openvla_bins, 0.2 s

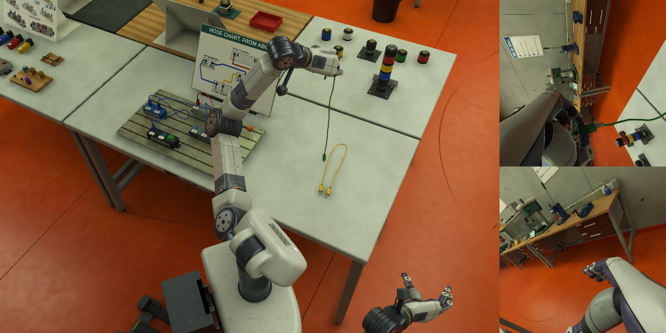R 490 326 1204, 33 -45 83, 93 30 -21, 96, tips 15 -12 123, 21 106 124, 4 106 125, -13 107 122, -28 104 102. L 246 -304 1336, 35 -21 91, -91 -31 28, 2, tips 18 -34 107, 19 -56 108, 6 -45 63, -10 -43 56, -22 -42 51. Base. Camera 1400, -4 -62 -78

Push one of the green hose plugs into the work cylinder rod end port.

128 128 128 128 128 128 255 128 128 128 128 128 128 128 128 128 128 128 128 128 128 128 103 142 122 129 123 121 0 128 125 127 128 129 127 128 128 128 128 128 128 128 128 128 128 128 128
